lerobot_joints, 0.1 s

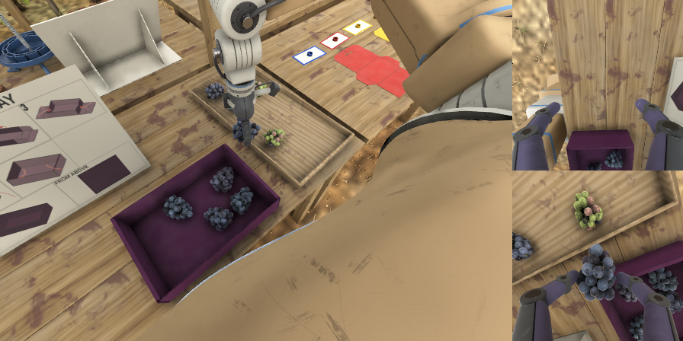R joints 105 35 -115 107 -71 2 7, 390 -271 125, 6 -3 -100, -90 44 -7, 52, tips 0 -35 146, 0 34 146. L joints 125 51 -122 131 -73 13 -13, 301 322 191, 0 0 -100, 100 2 0, 111, tips 0 64 146, 0 -63 147. Torso joints 551. Base. Head -40 59. Camera 70 -43 584, 38 -33 -86, -65 -76 0
{"right_j1.pos": 104.6, "right_j2.pos": 35.0, "right_j3.pos": -114.8, "right_j4.pos": 107.2, "right_j5.pos": -71.4, "right_j6.pos": 2.2, "right_j7.pos": 6.8, "right_grip.pos": 41, "right_thumb_x.pos": 0.0, "right_thumb_y.pos": -34.7, "right_thumb_z.pos": 145.7, "right_index_x.pos": 0.0, "right_index_y.pos": 34.1, "right_index_z.pos": 146.2, "left_j1.pos": 125.1, "left_j2.pos": 51.1, "left_j3.pos": -122.0, "left_j4.pos": 131.4, "left_j5.pos": -73.3, "left_j6.pos": 12.9, "left_j7.pos": -12.7, "left_grip.pos": 88, "left_thumb_x.pos": 0.0, "left_thumb_y.pos": 63.9, "left_thumb_z.pos": 146.3, "left_index_x.pos": 0.0, "left_index_y.pos": -63.2, "left_index_z.pos": 146.8, "t1.pos": 550.8, "forward.pos": 0.0, "left.pos": 0.0, "turn_left.pos": 0.0, "pan.pos": -40.3, "tilt.pos": 59.5}

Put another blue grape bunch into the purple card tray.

{"right_j1.pos": 104.5, "right_j2.pos": 23.3, "right_j3.pos": -113.1, "right_j4.pos": 113.0, "right_j5.pos": -70.0, "right_j6.pos": 3.4, "right_j7.pos": 25.0, "right_grip.pos": 30, "right_thumb_x.pos": 0.0, "right_thumb_y.pos": -28.8, "right_thumb_z.pos": 144.8, "right_index_x.pos": 0.0, "right_index_y.pos": 25.2, "right_index_z.pos": 144.8, "left_j1.pos": 125.1, "left_j2.pos": 51.2, "left_j3.pos": -122.0, "left_j4.pos": 131.4, "left_j5.pos": -73.2, "left_j6.pos": 12.8, "left_j7.pos": -12.7, "left_grip.pos": 88, "left_thumb_x.pos": 0.0, "left_thumb_y.pos": 63.7, "left_thumb_z.pos": 146.8, "left_index_x.pos": 0.0, "left_index_y.pos": -63.3, "left_index_z.pos": 146.8, "t1.pos": 551.2, "forward.pos": 0.1, "left.pos": -0.1, "turn_left.pos": 0.0, "pan.pos": -40.3, "tilt.pos": 59.5}
